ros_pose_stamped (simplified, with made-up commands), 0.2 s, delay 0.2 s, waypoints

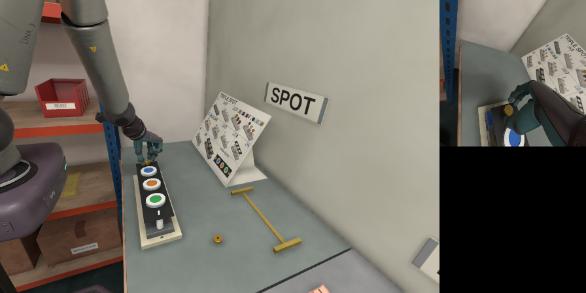R 366 210 93, 0 0 -100, 67 74 0, 30, tips 15 25 124, 24 70 125, 6 70 125, -10 40 66, -22 39 59. Base. Camera 320 -479 472, 40 81 -43, 91 -40 7
pose: {position: {x: 0.3657, y: 0.2099, z: 0.0931}, orientation: {x: -0.357, y: -0.934, z: 0.001, w: 0.001}}
gripper: {position: 0.0302}
thumb: {thumb_x: 0.0155, thumb_y: 0.0248, thumb_z: 0.1242}
index: {index_x: 0.0235, index_y: 0.0701, index_z: 0.1254}
middle: {middle_x: 0.0059, middle_y: 0.0700, middle_z: 0.1252}
ring: {ring_x: -0.0101, ring_y: 0.0401, ring_z: 0.0658}
little: {little_x: -0.0216, little_y: 0.0393, little_z: 0.0594}
base: {forward: 0.0000, left: 0.0000, turn_left: 0.000}

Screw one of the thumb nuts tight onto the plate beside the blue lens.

pose: {position: {x: 0.3658, y: 0.2107, z: 0.0903}, orientation: {x: -0.358, y: -0.934, z: 0.001, w: 0.000}}
gripper: {position: 0.0218}
thumb: {thumb_x: 0.0150, thumb_y: 0.0287, thumb_z: 0.1246}
index: {index_x: 0.0235, index_y: 0.0645, index_z: 0.1259}
middle: {middle_x: 0.0058, middle_y: 0.0646, middle_z: 0.1257}
ring: {ring_x: -0.0102, ring_y: 0.0401, ring_z: 0.0656}
little: {little_x: -0.0209, little_y: 0.0394, little_z: 0.0593}
base: {forward: 0.0005, left: -0.0001, turn_left: 0.000}
